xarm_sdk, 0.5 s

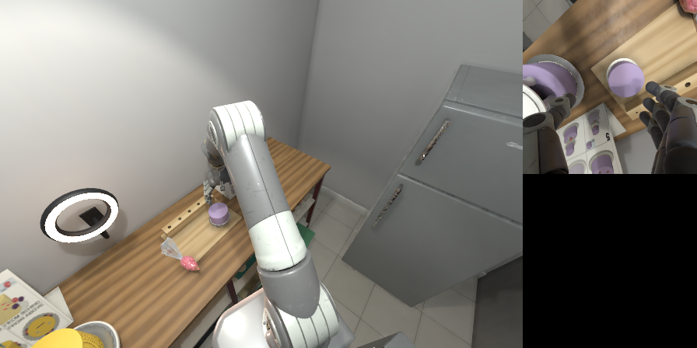R 655 -45 196, -1 -1 -100, 29 96 -1, 118, tips 0 -72 176, 30 69 178, 0 70 178, -30 69 178. Base. Camera 11 116 963, 62 -35 -70, -50 -87 0
arm.set_servo_cartesian([655.5, -44.9, 196.2, -179.5, -0.2, 162.9])
arm.set_gripper_position(661)
arm.move_thumb(0.0, -71.8, 176.3)
arm.move_index(30.3, 68.9, 178.3)
arm.move_middle(0.0, 70.0, 178.0)
arm.move_ring(-30.3, 68.7, 178.1)
base.move(0.0, 0.0, 0.0)

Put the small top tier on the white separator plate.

arm.set_servo_cartesian([659.4, 1.0, 135.9, -179.9, -0.2, 172.9])
arm.set_gripper_position(664)
arm.move_thumb(0.0, -72.1, 176.4)
arm.move_index(30.3, 69.3, 178.2)
arm.move_middle(0.0, 70.4, 178.3)
arm.move_ring(-30.3, 69.2, 178.1)
